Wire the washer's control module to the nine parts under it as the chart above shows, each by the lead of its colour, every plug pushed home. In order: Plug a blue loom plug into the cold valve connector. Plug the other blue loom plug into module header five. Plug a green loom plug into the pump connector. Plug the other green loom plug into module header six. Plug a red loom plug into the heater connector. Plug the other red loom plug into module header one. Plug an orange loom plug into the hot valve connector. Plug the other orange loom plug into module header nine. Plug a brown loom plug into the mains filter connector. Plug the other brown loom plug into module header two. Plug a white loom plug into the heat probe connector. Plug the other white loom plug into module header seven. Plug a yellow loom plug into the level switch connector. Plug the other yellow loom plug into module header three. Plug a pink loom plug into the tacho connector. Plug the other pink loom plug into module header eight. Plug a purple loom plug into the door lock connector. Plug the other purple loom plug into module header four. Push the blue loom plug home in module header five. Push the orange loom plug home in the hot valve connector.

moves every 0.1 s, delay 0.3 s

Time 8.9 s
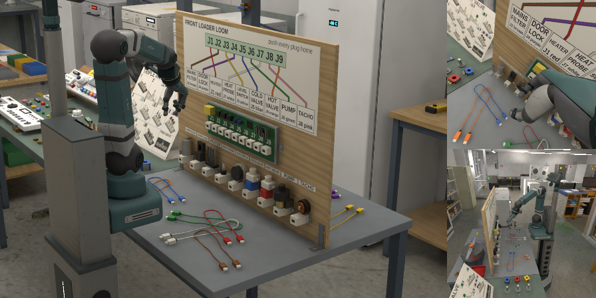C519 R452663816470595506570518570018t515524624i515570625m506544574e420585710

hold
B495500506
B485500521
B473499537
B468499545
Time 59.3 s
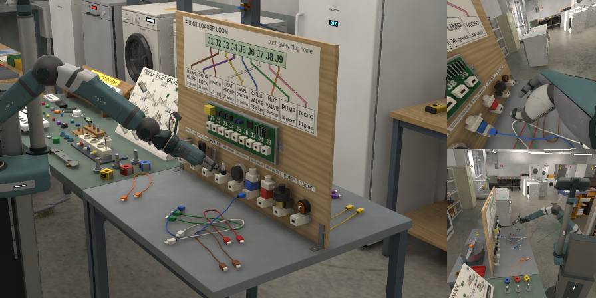C519 R489689757566558548552511415018t515524624i516570625m506544575e363614765

hold
hold
hold
hold
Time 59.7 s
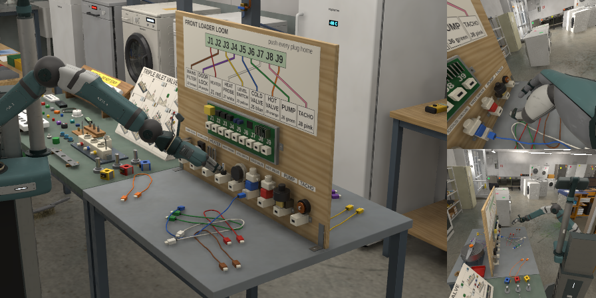C519 R491689755565558549554511416018t515524624i516570625m506544575e364614761

hold
hold
R490506506500499499500
R479513514500498497500
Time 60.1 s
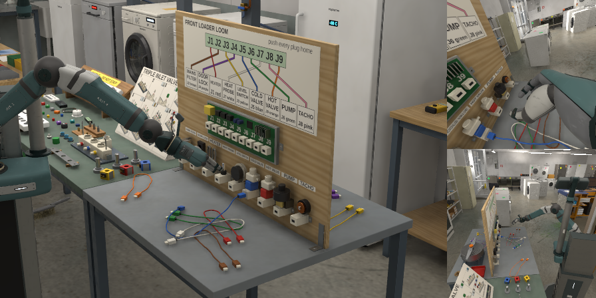C519 R491689754565558549554511416018t515524624i516570625m506544575e364614761

R468520521500497496500
R460525525500496495500
R456529527500496495500
R455529527500496495500
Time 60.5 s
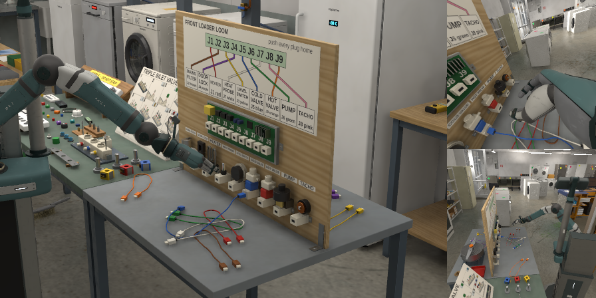C519 R487692757565557550555510417018t515524624i516570625m506544575e363612762

R453530526500496495500
R453529524500496495500
R453530523500496495500
R453532521500496495500
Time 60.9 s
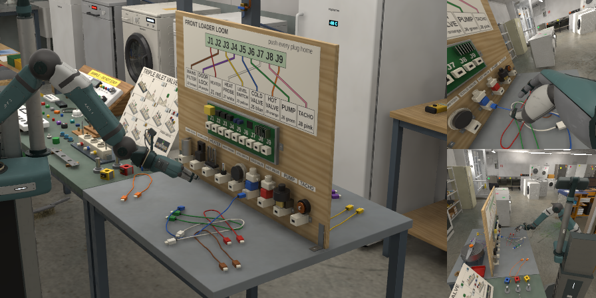C519 R469704768567552553560505420018t515524624i516570625m506544575e360609766

R459536517500496495500
R467541513500497496500
R479538507
R490530503
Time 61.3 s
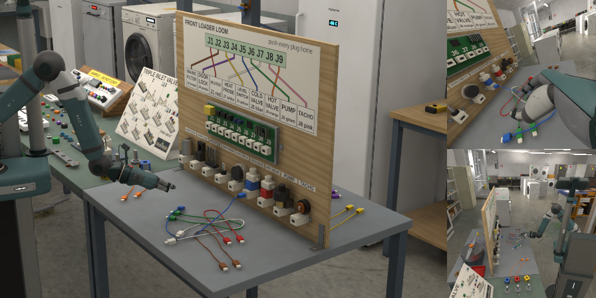C519 R449716777568547557564500423018t515524624i516570625m506544575e363612769

R496517501
hold
R500500500
hold
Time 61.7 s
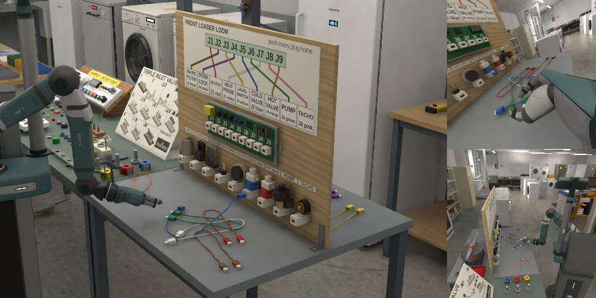C519 R439732781568545558566497425018t515524624i516570625m506544575e373624771

R501500501499500501500
R509499505494497505500
R519499510487493510500
R526499513482490514500
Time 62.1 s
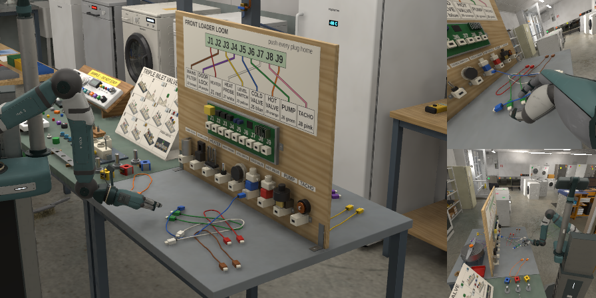C519 R438734781568545558566497425018t515524624i516570625m506544575e374626771

R529499515480487516500
R530499516480485517500
R529501515481485516500
R526509515484486514500
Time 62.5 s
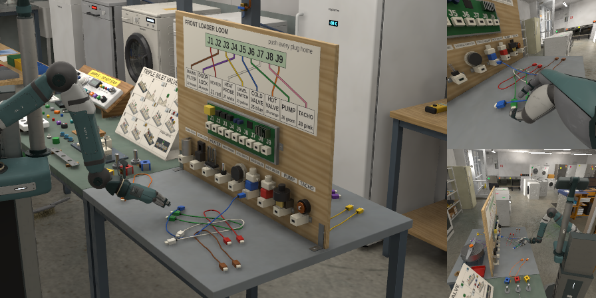C519 R447734785552566554575495434018t515524624i516570625m506544575e370621772

R520517514488488511500
R512518510494493506500
R505514505
R501507502500499500500
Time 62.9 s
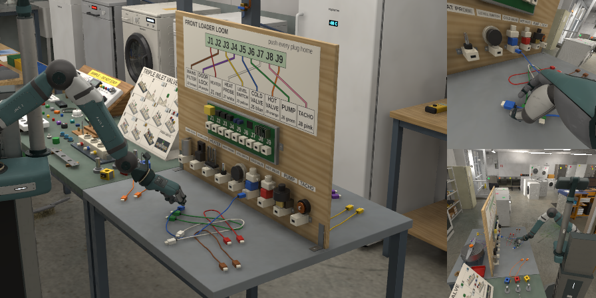C519 R458738791524587543588499453018t515524624i516570625m506544575e369620775

hold
R499500500
hold
hold
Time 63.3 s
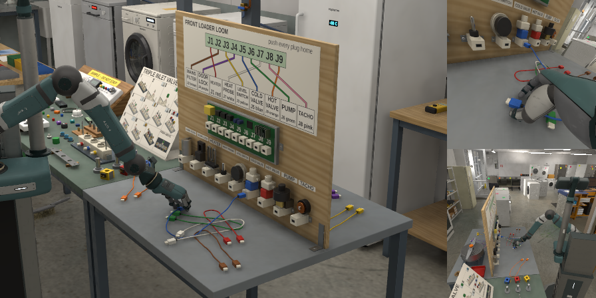C519 R460743793519589541591500457018t515524624i516570625m506544575e373625777

hold
Rt500506500i499496500
hold
Rt500506500i500496500
Rt500505500i500495500
Rt500504500i500495500
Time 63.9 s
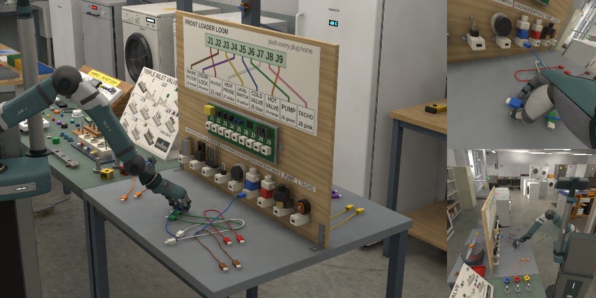C519 R460743793519589541590500457017t515524624i515569625m506544575e373625777

Rt500504500i500495500
Rt500505500i501495500
Rt500503499i501497499m500500499
Rt500507498i501493498m500500497
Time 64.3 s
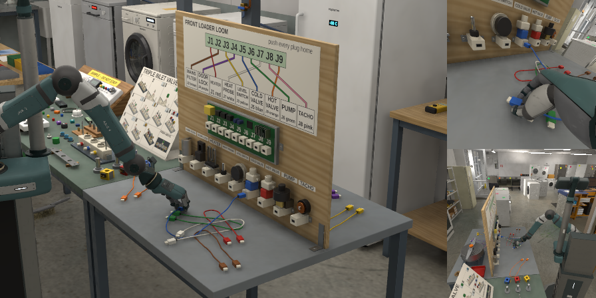C519 R460743793519589541590500457007t515531625i515563625m506544575e373625777

Rt501510496i502490496
Ri501490497m500500497
Rt501511497i501489497m500500497
Rm500500497
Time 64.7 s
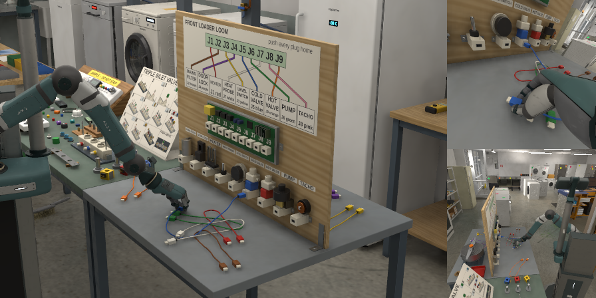C519 R460743793519589541590500457006t515532625i516562626m506544574e373625777

Rm500500497
hold
R500496500m500500497
R500490500
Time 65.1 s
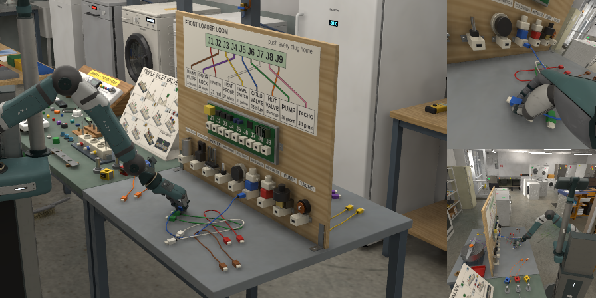C519 R460743793519589541590500457005t515533624i515561626m507544570e373625777

R496485500503502498500
R488482501507506496500m500500497
R482484501511509494500
R481492502512509494500
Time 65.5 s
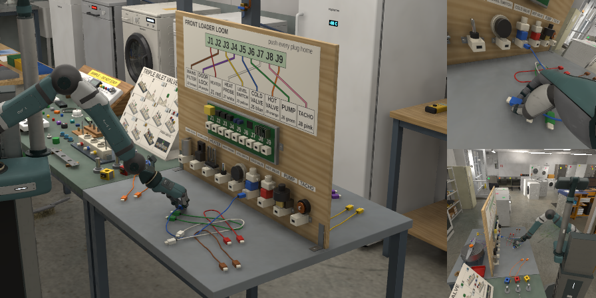C519 R460741793519589541590500457005t515533624i515561626m507544567e372623776

R487498502509506496500
R494500501504503498500
hold
Rm500501499
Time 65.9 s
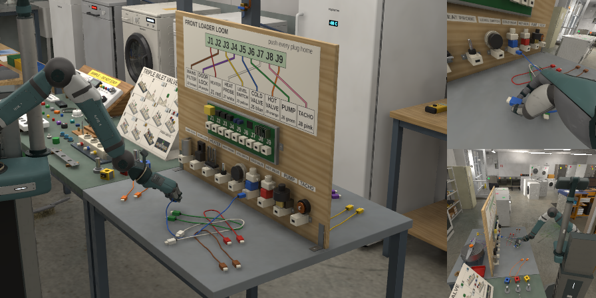C519 R454735794531581549585500447005t515533624i515561626m507544564e368618776

hold
R502507503t501509497i501491497
R504518506500499500500t501507498i501492498
R505523508504501497500t501506498i501493498
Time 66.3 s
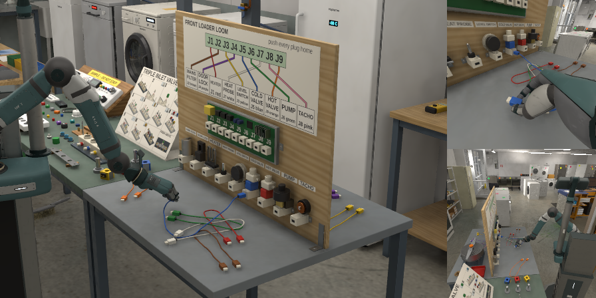C519 R453735795534579552584500445005t515533624i515561626m507545564e368618777

R504520508510506492500i501494498m500499501
R502513506516509488500t501505499m500499502
R499508504519509486500i501495499
R498505502519508486500m500500502
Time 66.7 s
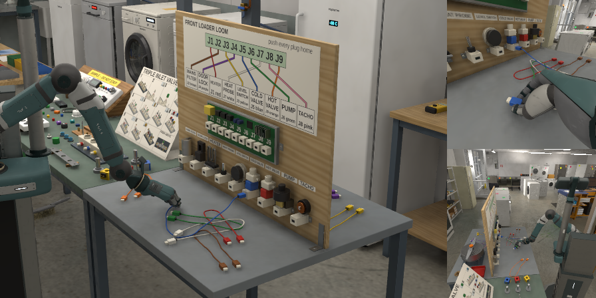C519 R454741797535577553584500445006t515533624i515561626m507545563e372623778

R498504500518507486500m500500502
R497505499514505489500
Rt500504499m500500502
hold
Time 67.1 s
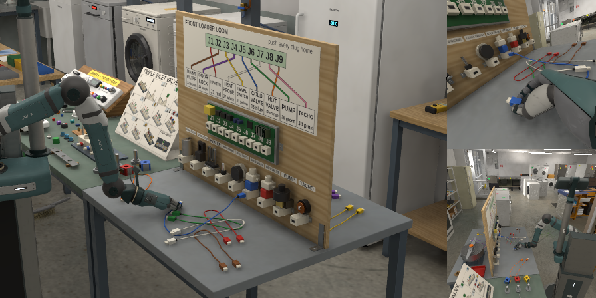C519 R455743799558550565575499434005t516533624i516562626m506544565e378634780

hold
R498501499502501501500t501509498i501491497m501500502
R496493498t501515495i502485494m501500501
R495480496t502519494i503481493m501501498
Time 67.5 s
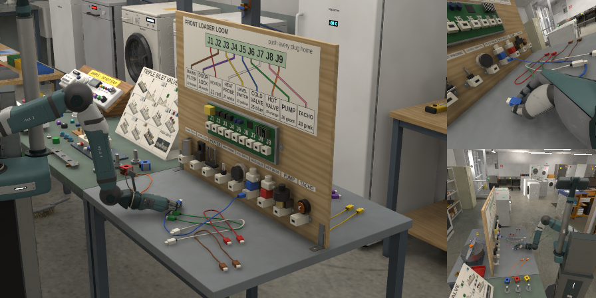C519 R455743799563540567573498432005t515533624i516562626m506544566e380639780

R496466492502502500500t501516495i502485495m500500497
R501457483503504499500t501513496i502488496m500500497
R507453474503506498500i502487496m500501498
R510452470503507497500t502514495m500501498
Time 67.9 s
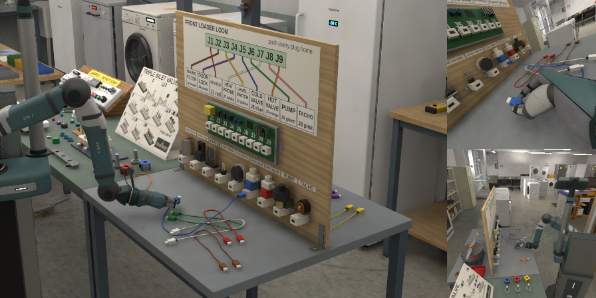C519 R454737797564539566572500431004t515533624i516561625m507544566e379635779

R510452468503507497500i502486495
R509454467503507497500
R509454466503507497500i503485495
R509454466503507497500t502515495
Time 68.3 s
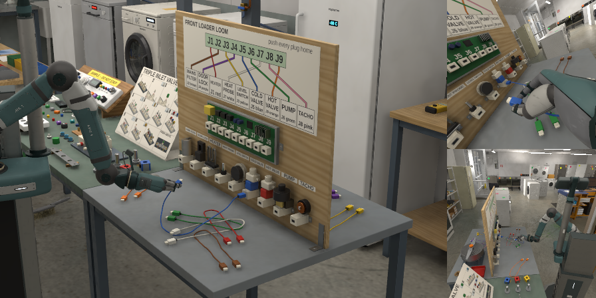C519 R457716786570534562566501425004t515534624i515561626m507545563e370620774

R508454466503507497500i503485495
R507454465503507497500t502516495
R506454464503507497500i502484494
R505455464503507497500
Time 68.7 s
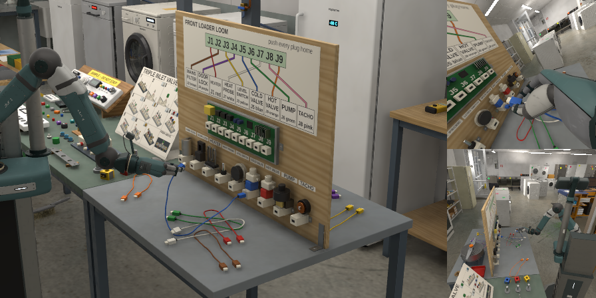C519 R461696772578528556558502419004t515533624i516561625m507545563e360609768

R504457466503507497500
R502465472502505497500t502517494i502483494
R501475480501504498500
R501487489501502499500t503518494
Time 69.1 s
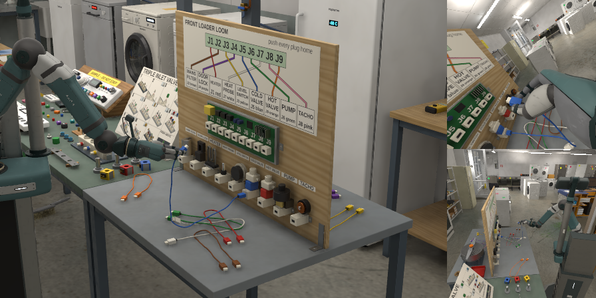C519 R463676756584522549549503413004t515533624i517561625m507545563e349600764

hold
R500500498
R500500499
hold
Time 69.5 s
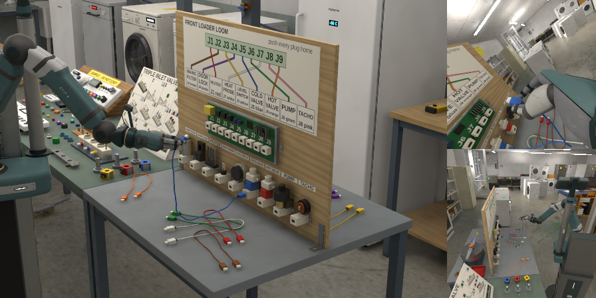C519 R464667749587519545545504411004t515534624i516561625m507545563e343597762

hold
hold
hold
B499500501
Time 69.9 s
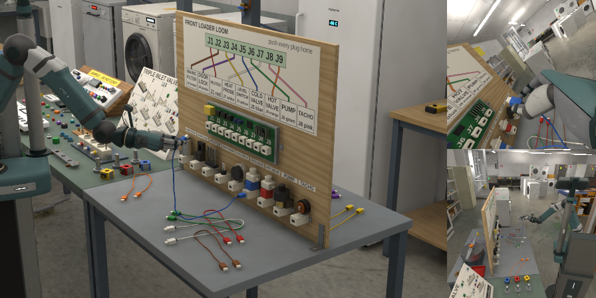C519 R464667749587519545545504411004t516534624i516561626m507545563e343597762

B491500505
B477500513
B461499521
B450499527
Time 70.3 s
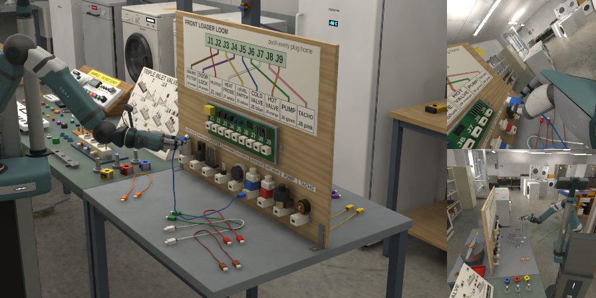C519 R464667750587519545545504411004t516534624i516561626m507545563e343597762

R499499502 B444499530
B443499531
B447499531
B455499526
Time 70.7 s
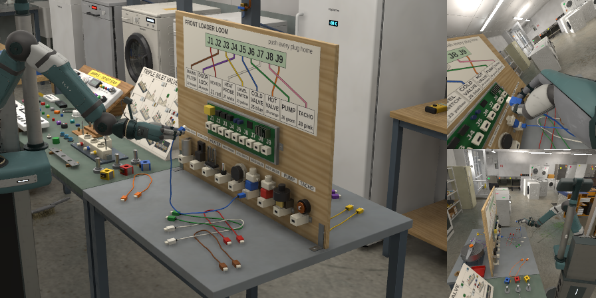C519 R461667774584519550551504414004t516534624i516561626m507545563e339597779

B467499519
R500501497 B482500510
hold
hold
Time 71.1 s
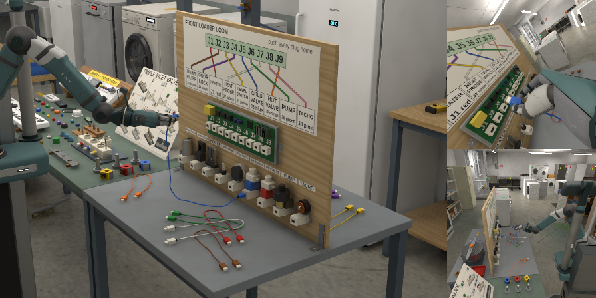C519 R453667813579519558559504419004t516534624i516561626m507545563e332597804

hold
hold
hold
hold
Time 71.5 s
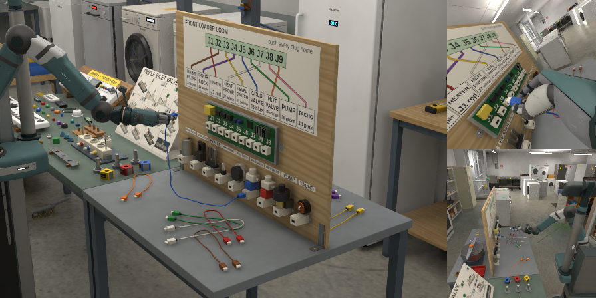C519 R452667816579519559559504420004t516534624i516561626m507545563e330597809

hold
R500499500
hold
hold
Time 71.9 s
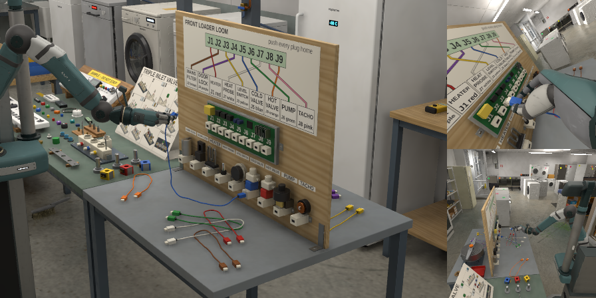C519 R452667816578519559559504420004t516534624i516561626m507545563e330597809

R505512494499501501500
R511525488498502502500
R517538481498503502500
R521546476497503502500
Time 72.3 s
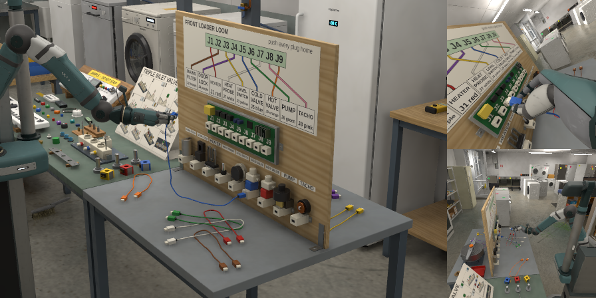C519 R452667816579519559559504420004t516534624i516561626m507545563e330597809

R522550473497504503500
R521551472497504504500
R520551471497504504500
R520551470496504503500
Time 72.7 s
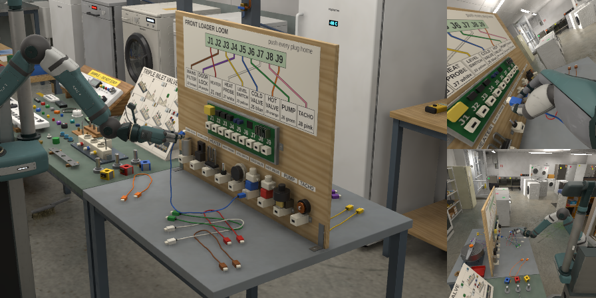C519 R460685808580525555556502417004t516534624i516561626m507545563e342605807

R520551468496504503500
R519550468497504503500
R518549468497504504500
R516547468497504504500
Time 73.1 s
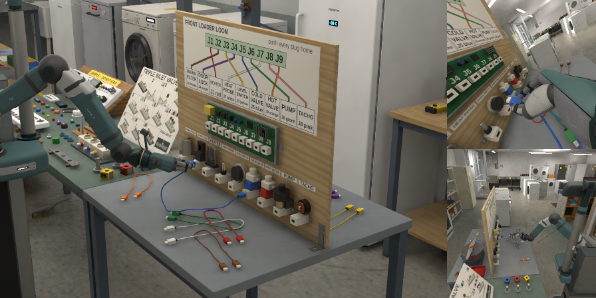C519 R469708796581531549551501414004t516534624i516561626m507545563e357621802

R513538473498503503500
R509527480499502502500
R504514488499501501500
hold
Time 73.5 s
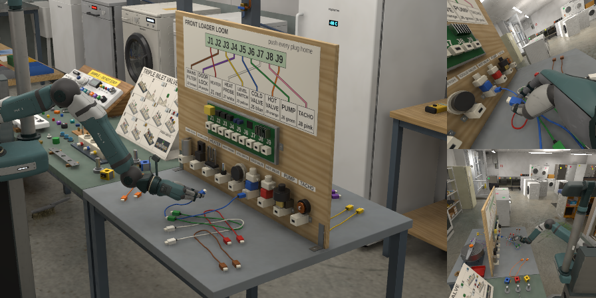C519 R476727784582537544547500412004t516534624i516561626m507545563e367639795

hold
hold
hold
hold
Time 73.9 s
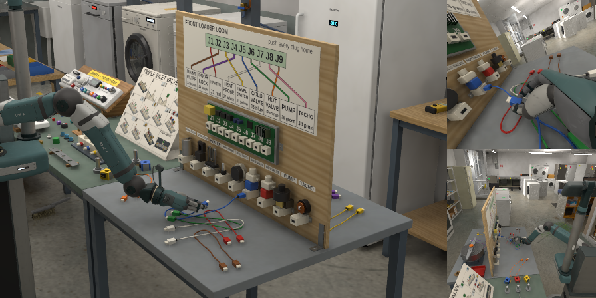C519 R478735779582539542546500411004t516534624i516561626m507545563e369647793

R500499499
hold
R500499500500500500500
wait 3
R503511502t503514495i502486495
R507521504500499500500t503511497i501489497
R511524506500499500500t502509497i500491497
